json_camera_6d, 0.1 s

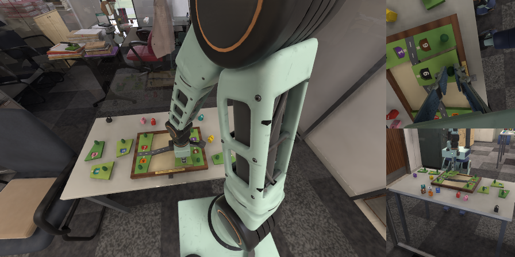R -46 145 663, 0 56 83, 14 82 -55, 18. Base. Camera 1411, 0 -64 -77
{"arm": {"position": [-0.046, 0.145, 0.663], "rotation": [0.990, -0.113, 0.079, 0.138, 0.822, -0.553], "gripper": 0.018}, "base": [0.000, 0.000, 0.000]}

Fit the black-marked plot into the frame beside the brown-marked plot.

{"arm": {"position": [-0.045, 0.154, 0.673], "rotation": [0.990, -0.122, 0.069, 0.139, 0.828, -0.543], "gripper": 0.010}, "base": [0.000, 0.000, 0.000]}
